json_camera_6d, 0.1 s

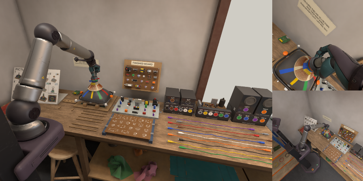R -353 -119 1194, -3 87 49, -1 -49 87, 40, tips 6 15 123, 24 69 124, 7 72 122, -10 42 56, -22 42 51. Base. Camera 708, 3 -89 -46
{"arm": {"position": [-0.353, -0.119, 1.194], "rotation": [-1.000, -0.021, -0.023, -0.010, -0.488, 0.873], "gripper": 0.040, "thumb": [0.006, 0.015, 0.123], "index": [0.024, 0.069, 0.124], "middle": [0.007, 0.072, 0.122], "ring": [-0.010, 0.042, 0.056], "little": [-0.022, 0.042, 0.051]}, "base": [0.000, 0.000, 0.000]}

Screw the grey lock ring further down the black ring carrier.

{"arm": {"position": [-0.352, -0.119, 1.197], "rotation": [-0.999, -0.007, -0.038, -0.030, -0.487, 0.873], "gripper": 0.025, "thumb": [0.019, 0.060, 0.109], "index": [0.022, 0.052, 0.119], "middle": [0.005, 0.054, 0.117], "ring": [-0.010, 0.042, 0.056], "little": [-0.021, 0.041, 0.051]}, "base": [0.000, 0.000, 0.000]}
